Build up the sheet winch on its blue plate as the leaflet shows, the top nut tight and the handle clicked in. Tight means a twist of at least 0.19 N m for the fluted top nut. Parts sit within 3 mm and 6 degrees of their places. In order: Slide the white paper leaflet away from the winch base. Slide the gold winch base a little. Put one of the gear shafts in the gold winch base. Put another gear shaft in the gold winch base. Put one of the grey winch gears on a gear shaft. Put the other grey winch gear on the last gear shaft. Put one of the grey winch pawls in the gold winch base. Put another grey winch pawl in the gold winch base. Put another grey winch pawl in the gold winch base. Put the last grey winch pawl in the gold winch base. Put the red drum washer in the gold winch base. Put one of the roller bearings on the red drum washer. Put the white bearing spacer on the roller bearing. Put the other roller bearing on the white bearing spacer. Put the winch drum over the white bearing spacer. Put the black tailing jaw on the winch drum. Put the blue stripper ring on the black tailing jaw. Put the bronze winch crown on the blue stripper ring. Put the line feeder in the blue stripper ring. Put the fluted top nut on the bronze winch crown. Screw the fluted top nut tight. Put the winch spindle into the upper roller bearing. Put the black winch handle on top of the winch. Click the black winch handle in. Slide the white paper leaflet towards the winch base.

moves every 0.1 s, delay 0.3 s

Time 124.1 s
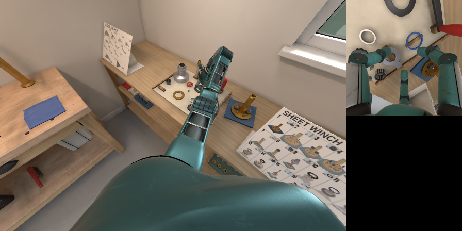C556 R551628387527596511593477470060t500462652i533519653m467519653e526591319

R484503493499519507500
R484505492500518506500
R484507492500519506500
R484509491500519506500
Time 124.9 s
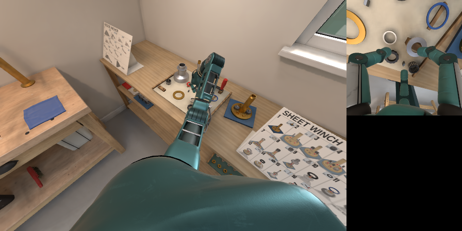C556 R537632381512599499567491426060t500462652i533519653m467519653e520605314

R489516489501519504500
R490517489502519503500
R491516490502517503500
R493515491502514503500
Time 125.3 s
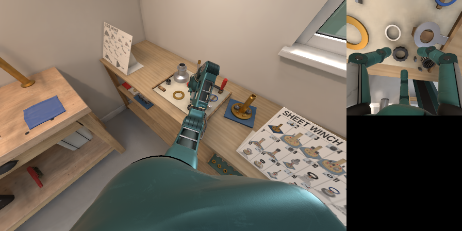C556 R532638377505600498544496410060t500462652i533519653m467519653e517614309

R495514494501510502500
R497514496501506501500
R498509498500503501500
hold
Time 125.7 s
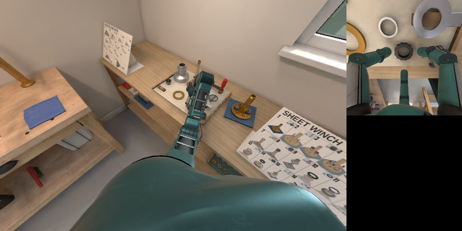C556 R529644373501600500525500403060t500462652i533519653m467519653e514622303

hold
hold
R500507501
R501513501500500499500
R500517501
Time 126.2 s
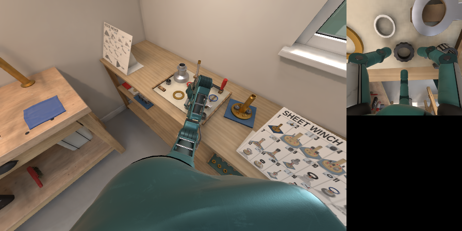C556 R528647373500600500522500402060t500462652i533519653m467519653e513623302

R500514501
R500510500
hold
hold
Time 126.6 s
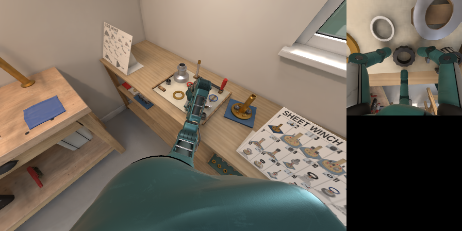C556 R528652373500600500522500402060t500462652i533519653m467519653e512625300

hold
Rt500505500i495497500m504498500
hold
Rt500505500m504498500
Rt500504500i495497500m504498500
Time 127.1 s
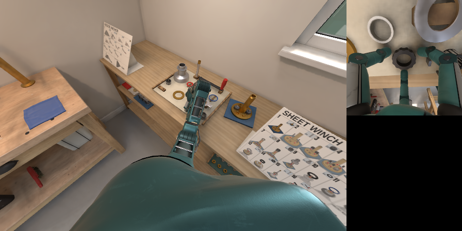C556 R528653373500600500522500402058t500463652i533519653m467519652e512625300

Rt500504500m504498500
Rt500499500i498499500m501499500
Rt500504499i494496498m506496498
Rt500510497i487493495m512493495
Rt500514495i483490492m517490493
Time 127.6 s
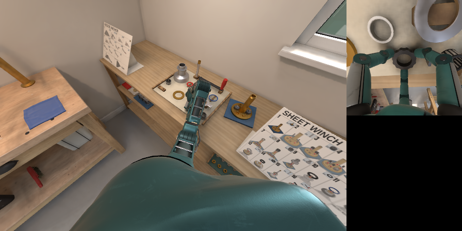C556 R528653373500600500522500402048t500468653i528516653m471517653e512625300

hold
hold
Ri485491494
hold
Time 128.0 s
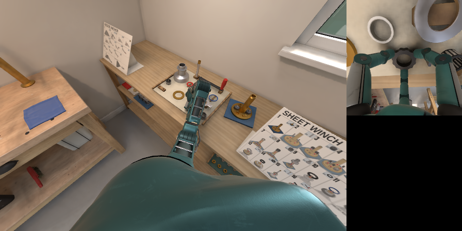C556 R528653373500600500522500402045t500469652i526515652m473516652e512625300

hold
R499491500500499500500
R498483501
R496480502500496500500
R493484502500493500500
R489486504500489500500
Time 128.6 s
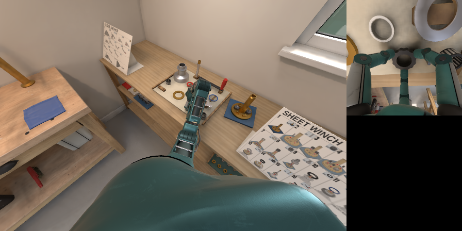C556 R528650373501600500523500403045t500469652i526515652m473516652e513624301

R484489506500486500500
R480491509500485500500
R479494509500485501500
R482498508500487501500
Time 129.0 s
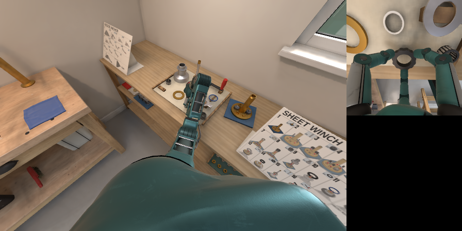C556 R524644375501600500537500407045t500469652i526515652m473516652e512621305

R487502506500490501500
R493509503500494501500
R497513501500497500500
R499510500
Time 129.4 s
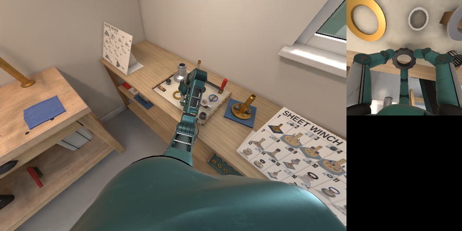C556 R516643378500600500553500415045t500469652i526515652m473516652e510618308

R500504500
hold
hold
R500506500
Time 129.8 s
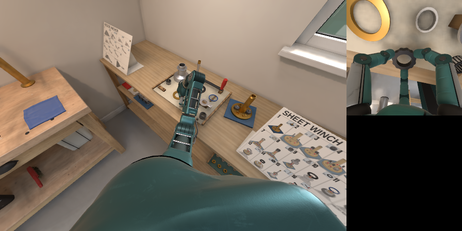C556 R516647378500600500555500417045t500469652i526515652m473516652e510619307

R500511500
R501514500
R501511501
R500510500500499501500
R500507500
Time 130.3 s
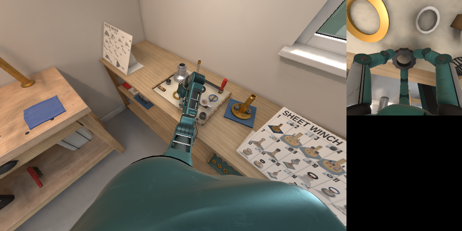C556 R516650378500600500555500417045t500470652i526515652m473516652e510620306

R500504500500500500500
hold
hold
Rt500509497i488493496m512492496
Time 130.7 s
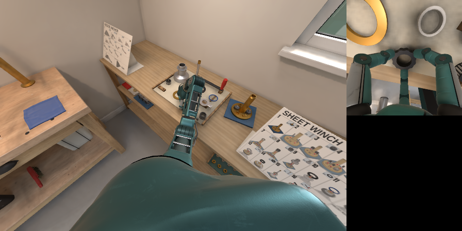C556 R516653379499600500556501417045t500470652i526515652m473516652e510621305

Rt500503499i496498499m504497499
Rt500499500i501500500m499500500
Rt500499500i501501500
Rt500499500i502501500m499501500
Rt500498500i502501500m498501500
Rt500494500i506503500m495503500
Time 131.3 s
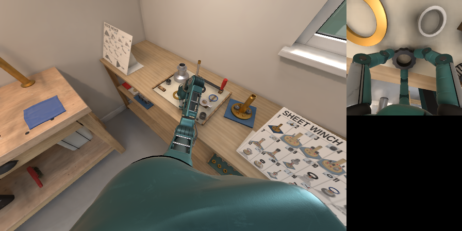C556 R516653379500600500556500417049t500467652i528516652m471517652e510621305

Rt500493500i508505500m493504500
Ri509505500m493504500
Ri507504500m494503500
hold
Rm499500500
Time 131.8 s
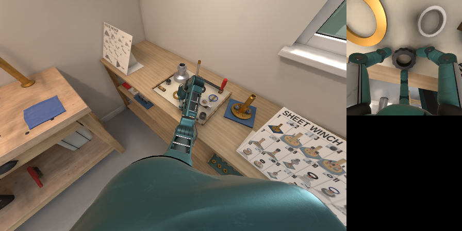C556 R516653379499600500556500417063t500460652i534520652m465520652e510621305

Ri501501501m502499500
Ri500500501m503498500
R500498500
R500491500i499500500
R499482502i498499500
R494472506499500500500i497499500
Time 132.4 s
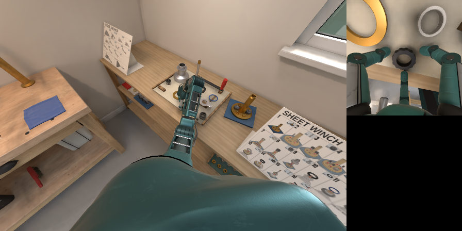C556 R516653379500600500556500417067t500460652i538522652m464521652e510621305

R488466510498500501500
R483462515498501501500
R481459519499502501500
R480458523502504501500
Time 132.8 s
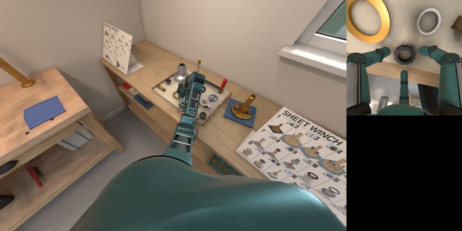C556 R514645380499600499556500417065t500460652i536521653m465520652e509616310

R482459525504505501500
R484463525506505502500
R486467523507504502500
R489475518506503501500
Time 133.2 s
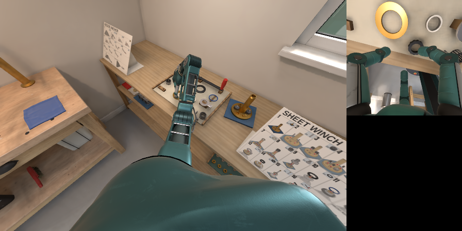C556 R507628388498600500552501415064t500460652i535520653m465520652e506603319

R493482513505503501500
R497491506
R499497502
hold
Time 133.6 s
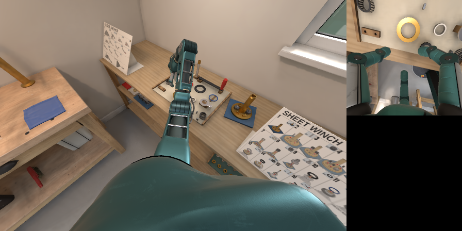C556 R501616397496600508548509413064t500460652i535520653m465520652e504596323

hold
B500500503
B500500512
B500500526
R498500500 B500500541
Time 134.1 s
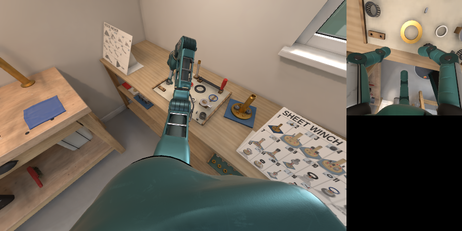C556 R501615398495599510547511412064t500460652i535520653m465520652e504596323

B500500554
B500500564
B500500571
R499499500 B500500576
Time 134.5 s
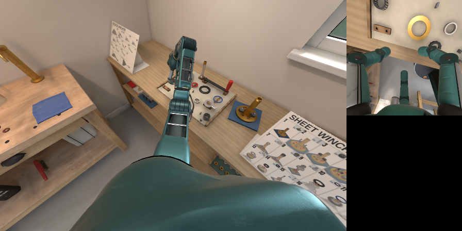C556 R501615398495599510547511412064t500460652i535520653m465520652e501596323

B500500579
B500500579
B500500576
R500500499 B500500571
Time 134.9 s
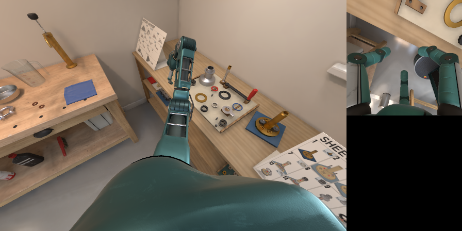C556 R500615398495599510547511412064t500460652i535520653m465520652e501596323

B500500562
B500500552
R501500500 B500500540
R502500500 B500500526
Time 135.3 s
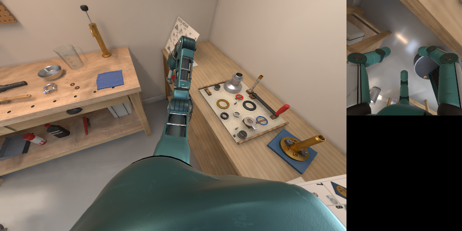C556 R500615398496599509547510412064t500460652i535520653m465520652e502596323

B500500512
R503500500 B503500498
B509500486
B516500474
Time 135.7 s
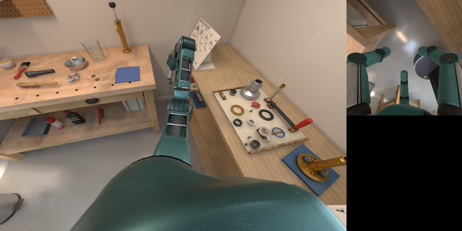C556 R501615398496599510547510412064t500460652i535520653m465520652e504596323

R500501502 B523499464
B530499454
R501501501 B536498445
R501501501 B541498437
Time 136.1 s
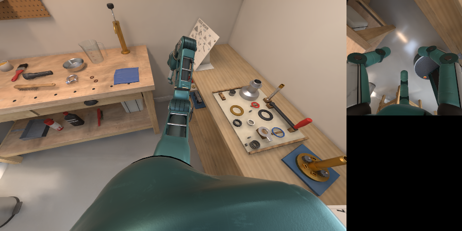C556 R501614399496599510547511412064t500460652i535520653m465520652e505596325

B546497430
R501500501 B550497425
B553496420
B554496418
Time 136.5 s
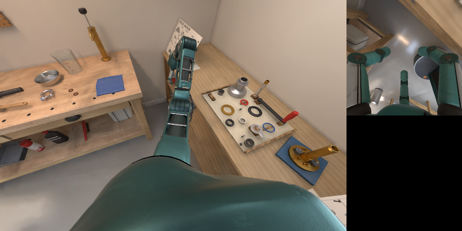C556 R501615398496599510547511412064t500460652i535520653m465520652e506596326

B555496416
B556495416
R501500500 B555495417
B553496421
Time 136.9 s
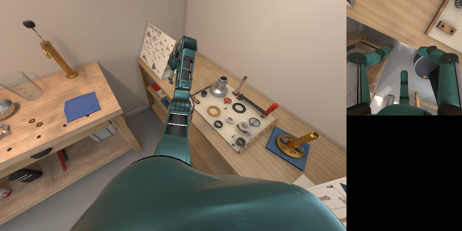C556 R502615398496599509547510412064t500460652i535520653m465520652e507596325

B549496428
B546497431
B542497438
B537498446
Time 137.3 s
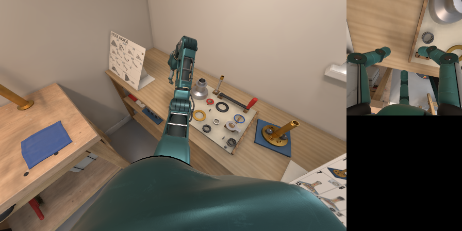C556 R502615398495599509547510412064t500460652i535520653m465520652e506596325

R499500499 B531498454
B524498464
B517499475
B510499486
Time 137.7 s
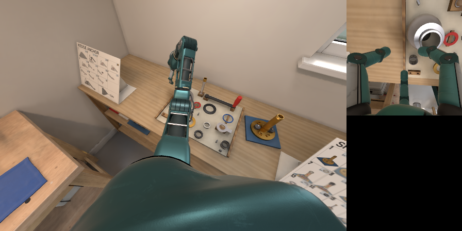C556 R502615398495599509547510412064t500460652i535520653m465520652e506596324

R498498498
hold
R499499499
hold
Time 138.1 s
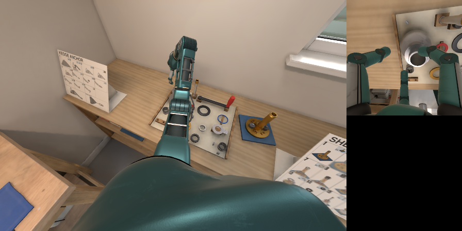C556 R501615398495599509547510412064t500460652i535520653m465520652e504596323

hold
hold
hold
hold
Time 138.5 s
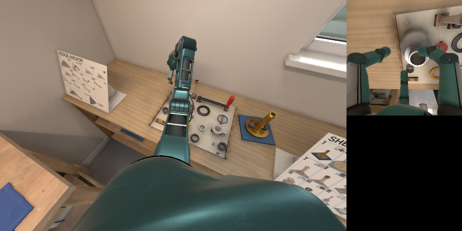C556 R501615398495599510547511412064t500460652i535520653m465520652e504596323

R496504508501503501500t500504500i496498500m504498500
R492509518503506501500t500510500i491495500m508495500
R491517524504509501500t500511500i489494500m510494500
R495525524504511501500t500511500i489494500m510494500
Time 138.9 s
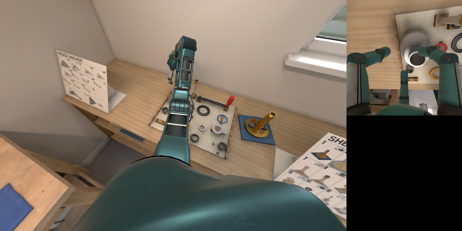C556 R501615399495599510546511412064t500460652i535520653m465520652e504596323

R504536521505512502500t500511500i489494500m510494500
R512544517506513502500t500511500i490494500m510494500
R517544512506512502500t500502499i496498498m503498499
R516539508505509501500t500506498i491495496m509495497
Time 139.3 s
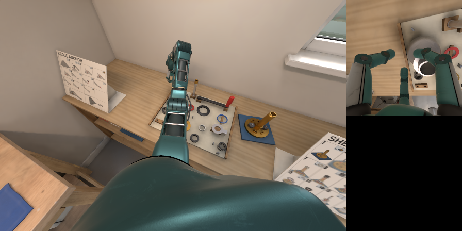C556 R498623408495599515534516407037t500473652i523513653m476514652e501597323

R511531504504506501500t500503500i498499500m503498500
R506524501t500503500i497498499m504498499
R503513500501502500500t500506497i492495496m508495496
Rt500499500i500500501m500500501
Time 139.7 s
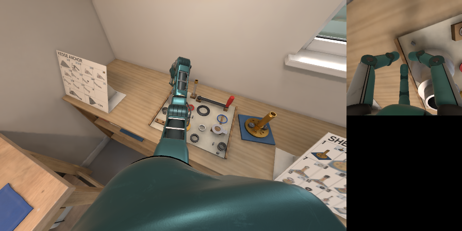C556 R504640413495597522520523405017t500482651i514508650m485509651e502604319

Rt500503499i497498499m504498499
Rt500497503i505503503m495503503
Rt500500501i499499500m501499500
Rt500498502i504502502m496502502
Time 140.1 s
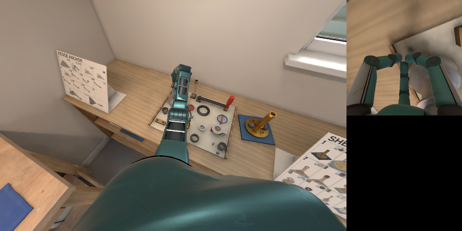C556 R505644413496597524517524404010t500485650i510506650m489506650e502605318

R502502501
R506506502500499500500
R508509503
R507512503501499500500
R505513502
